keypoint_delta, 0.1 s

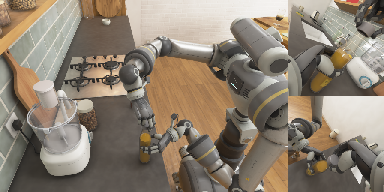R 14 527 488, -1 100 0, 56 0 -83, 28, tips 13 18 104, 20 59 105, 6 59 105, -9 35 47, -18 35 43. L 7 648 495, -98 16 12, 12 1 99, 38, tips 14 -16 104, 19 -69 107, 6 -66 106, -9 -36 47, -18 -35 43. Camera 772, 1 62 78, 100 -1 0

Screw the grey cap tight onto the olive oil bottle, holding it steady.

R500504499502499483496499517t502517496i499491498m500491497r500500500l500500500 L500500500498500485502500514t500479495i500501500m499520494r500500500l500500500
